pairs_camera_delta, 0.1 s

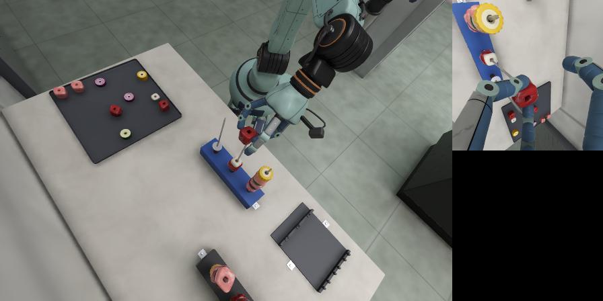R 66 -29 509, -56 64 53, -80 -28 -52, 57, tips 0 -7 146, 50 29 147, -38 23 147. Base. Camera 743, 16 -41 -90

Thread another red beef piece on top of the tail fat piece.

position x=+2 y=+14 z=+9 grip=-14 thumb thumb_x=+0 thumb_y=+4 thumb_z=-2 index index_x=+0 index_y=+0 index_z=+0 middle middle_x=+9 middle_y=-6 middle_z=-2 | base forward=+0 left=+0 turn_left=+0.0
